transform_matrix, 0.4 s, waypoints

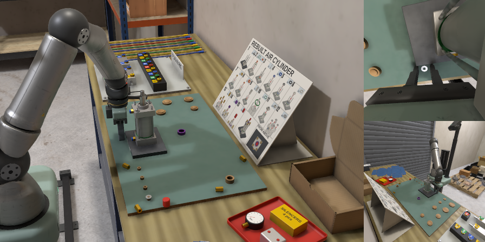R 373 311 884, 0 0 -100, -8 -100 0, 29. Base. Camera 244 -1004 1667, 23 84 -49, 96 -26 -1
matrix: 0.996 -0.084 0.000 0.373 -0.084 -0.996 0.001 0.311 -0.001 -0.001 -1.000 0.884; gripper: 0.029
base: 0.000 0.000 0.000

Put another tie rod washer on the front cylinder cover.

matrix: 0.996 -0.084 -0.001 0.373 -0.084 -0.996 0.002 0.311 -0.001 -0.002 -1.000 0.883; gripper: 0.023
